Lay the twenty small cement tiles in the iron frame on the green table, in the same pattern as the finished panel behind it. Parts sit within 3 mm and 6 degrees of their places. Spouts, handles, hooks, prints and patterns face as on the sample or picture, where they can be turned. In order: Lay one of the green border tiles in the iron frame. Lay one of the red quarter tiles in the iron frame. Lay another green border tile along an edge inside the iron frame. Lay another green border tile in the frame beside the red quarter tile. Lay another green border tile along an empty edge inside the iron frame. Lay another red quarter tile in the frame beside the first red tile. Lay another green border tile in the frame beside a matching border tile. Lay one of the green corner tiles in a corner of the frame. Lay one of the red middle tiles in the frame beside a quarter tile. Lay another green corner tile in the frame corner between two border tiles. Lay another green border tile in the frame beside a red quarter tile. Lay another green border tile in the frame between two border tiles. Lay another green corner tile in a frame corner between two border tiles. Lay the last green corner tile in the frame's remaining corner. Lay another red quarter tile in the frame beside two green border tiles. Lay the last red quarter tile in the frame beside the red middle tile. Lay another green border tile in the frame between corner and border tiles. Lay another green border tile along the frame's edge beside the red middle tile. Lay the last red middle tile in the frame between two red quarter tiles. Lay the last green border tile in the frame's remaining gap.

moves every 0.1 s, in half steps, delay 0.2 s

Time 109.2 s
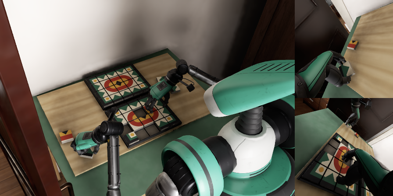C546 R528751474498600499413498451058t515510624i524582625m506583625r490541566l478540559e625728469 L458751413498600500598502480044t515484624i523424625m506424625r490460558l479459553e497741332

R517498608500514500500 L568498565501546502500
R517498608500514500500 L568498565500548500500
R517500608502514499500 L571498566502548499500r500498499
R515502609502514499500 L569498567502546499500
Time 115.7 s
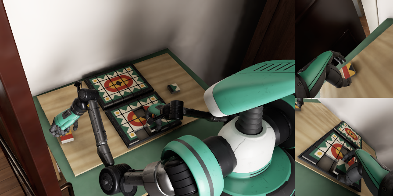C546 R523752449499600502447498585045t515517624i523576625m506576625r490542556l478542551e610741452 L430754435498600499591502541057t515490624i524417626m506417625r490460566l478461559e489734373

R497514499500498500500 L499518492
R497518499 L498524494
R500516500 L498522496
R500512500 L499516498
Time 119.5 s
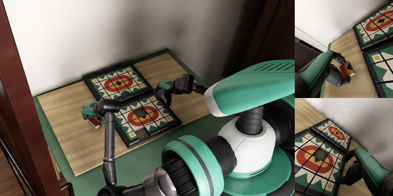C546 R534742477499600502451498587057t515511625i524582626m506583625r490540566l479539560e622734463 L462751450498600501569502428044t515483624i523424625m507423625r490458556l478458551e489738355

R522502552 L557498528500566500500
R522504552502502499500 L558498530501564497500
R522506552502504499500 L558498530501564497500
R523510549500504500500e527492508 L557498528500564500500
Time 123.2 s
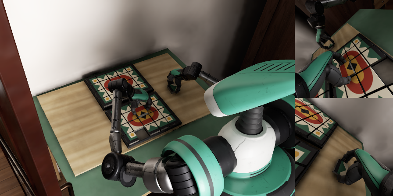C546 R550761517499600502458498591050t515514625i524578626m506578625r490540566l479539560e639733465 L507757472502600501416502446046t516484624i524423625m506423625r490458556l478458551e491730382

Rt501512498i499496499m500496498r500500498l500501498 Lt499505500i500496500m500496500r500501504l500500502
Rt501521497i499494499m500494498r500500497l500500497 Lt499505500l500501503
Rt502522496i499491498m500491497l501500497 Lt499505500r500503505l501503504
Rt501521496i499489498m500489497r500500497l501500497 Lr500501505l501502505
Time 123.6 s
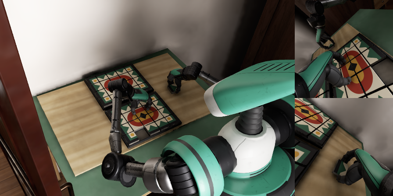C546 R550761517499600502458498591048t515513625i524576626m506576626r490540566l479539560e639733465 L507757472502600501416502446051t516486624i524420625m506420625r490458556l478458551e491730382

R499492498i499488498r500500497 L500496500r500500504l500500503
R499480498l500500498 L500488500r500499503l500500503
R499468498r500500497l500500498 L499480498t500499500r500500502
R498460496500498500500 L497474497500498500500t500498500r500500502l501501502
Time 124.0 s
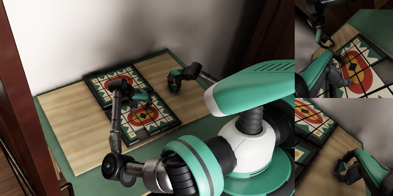C546 R550760517499600502458498591045t515516624i523576625m506576625r491540562l479539556e639733465 L507757472502600501416502446058t515491624i524418625m506417625r490460563l479461557e491730382

R492462482500488500500r500500497l500501498 L484474498500488500500
R481470460500474500500 L462476498500476500500l500500501
R468482438500460500500 L441480499498464501500t500499500
R457490418500448500500r499501498l500501499 L423484497498452501500
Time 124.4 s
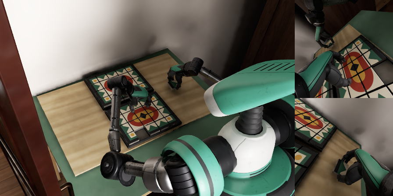C546 R549753515499600502454498589045t515516624i524576625m507576625r491540559l479540553e638731466 L505752472502600501418502443057t515490624i524418625m506417625r490460566l479461559e489729382

R453496407500440500500 L414486497500444500500
R452500405500438500500e496498502 L412484496500442500500
R451500403500438500500r500502499l500501499 L410484496500444500500
R452498405500438500500 L410486496500444500500
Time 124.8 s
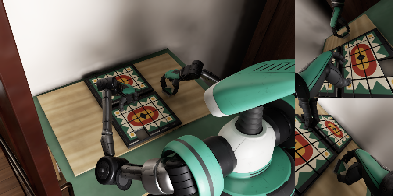C546 R541751499499600502425498566045t515516624i524576625m507576625r490541557l479541552e638732466 L490748472501600501442501419057t515490624i524418625m506417625r490460566l478461559e485728377

R449500404498438501500 L410488496500442500500
R449500404498438501500 L410486496499442503500
R451500403500438500500 L412486496499444503500
R452500405500440500500 L412484498500444500500
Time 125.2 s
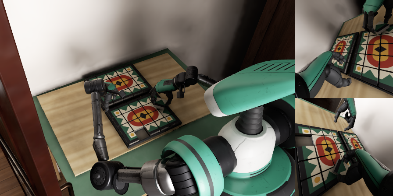C546 R530751478498600501403498525045t515516624i524576625m507576625r490542556l478542551e634732466 L470745471501600501482501402057t515490624i524418625m506417625r490460566l478461559e482726372

R450500406498440501500 L412484498500444500500
R450500406498440501500 L412486498498444501500
R456502416500446500500 L421488498498450501500
R468504433500458500500 L441490499499460503500
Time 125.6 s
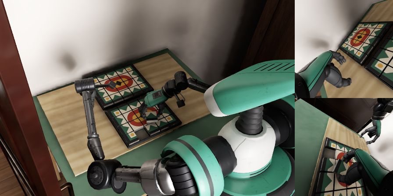C546 R519751457498600500402498479045t515516624i524576625m507576625r490542556l478542551e622731466 L450742470501600501524501403057t515490624i524418625m506417625r490460566l478461559e480723372

R480504456498472501500 L462492498499474503500
R492502480498486501500 L483496501
R498500494 L496498502500496500500
hold
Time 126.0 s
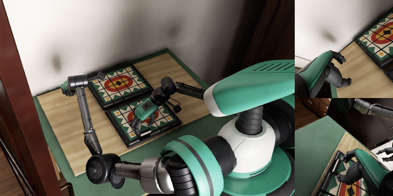C546 R512752442498600499414498449045t515516624i524576625m507576625r490542556l478542551e611730463 L436739469500600500553500415057t515490624i524418625m506417625r490460566l478461559e479720376

hold
hold
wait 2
R498508501500502500500
R499516503
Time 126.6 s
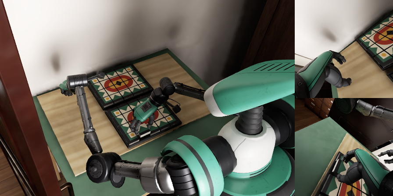C546 R512752441498600499415498447045t515516624i524576625m507576625r490542556l478542551e611730463 L436739469500600500554500416057t515490624i524418625m506417625r490460566l478461559e479720376

R499520503500502500500
R498518501
R499514498
R502508499
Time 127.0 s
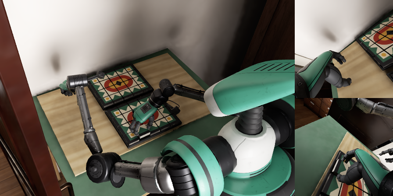C546 R511755442498600499414498448045t515516624i524576625m507576625r490542556l478542551e611731463 L436739469500600500554500416057t515490624i524418625m506417625r490460566l478461559e479720376

hold
R500504500
hold
Rt503521496m499490498
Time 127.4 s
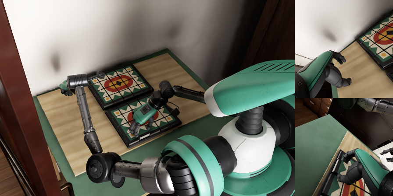C546 R511757442498600499414498448045t515516624i524576625m507576625r490542556l478542551e612731462 L436739469500600500554500416057t515490624i524418625m506417625r490460566l478461559e479720376

hold
hold
Rt501511499i500495500m500495499
R502506499500500500500t499500500i501500500m501500500
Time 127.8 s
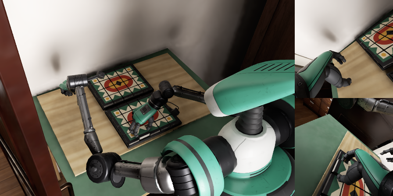C546 R511757442498600499414498448045t515516624i523576625m506576625r490542556l478542551e611731462 L436739469500600500554500416057t515490624i524418625m506417625r490460566l478461559e479720376

Rt500499500i500501500m500501500
Rt500498500i500501500m500501500
Rt500497500i499502500m500502500
Rt500496500i500502500m500502499
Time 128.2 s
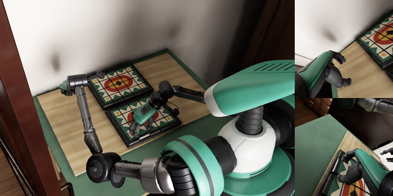C546 R511757441498600499414498448048t515515624i524577626m507578626r490542556l478542551e611731462 L436739469500600500554500416057t515490624i524418625m506417625r490460566l478461559e479720376

Rt500494500i500505499m500505499r500500503l501498502
Rt501493501i500504500m500504500r500499504l501497503
Rt501493500r500497504l501498506
Rt501494500r500499505l500499505
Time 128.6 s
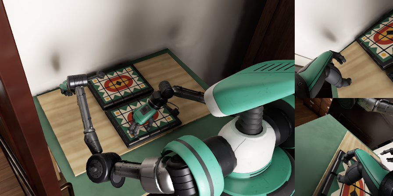C546 R511757441498600499414498448051t515514624i524580625m506580625r490542557l478541551e611731462 L436739469500600500554500416057t515490624i524418625m506417625r490460566l478461559e479720376

R503500501t501494500
R503492501r500500504
R503482503t500498500l500500502
R505474502t499503500r500500502
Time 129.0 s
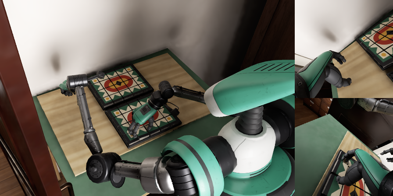C546 R511757442499600499414498448060t515509624i524583626m506583625r490541563l479539557e611731462 L436739469500600500554500416057t515490624i524418625m506417625r490460566l478461559e479720376

R518470512t499504500
R538470528r500500501
R558472545t500502500
R577474561
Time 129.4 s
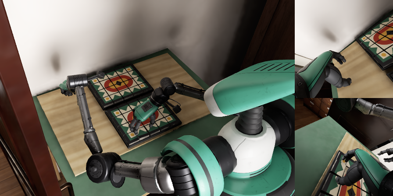C546 R512753442498600499414498448061t515508624i524583626m506583625r490540565l478539559e612730464 L436739469500600500554500416057t515490624i524418625m506417625r490460566l478461559e479720376

R589474567501500497500
R591474568
R592474570
R592474570
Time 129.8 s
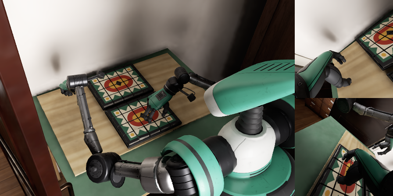C546 R528746455498600500414498449058t515510624i524583626m506583625r490540566l478539559e626728469 L436739469500600500554500416057t515490624i524418625m506417625r490460566l478461559e479720376

R590474571
R590474571501500497500
R580476562
R563482547
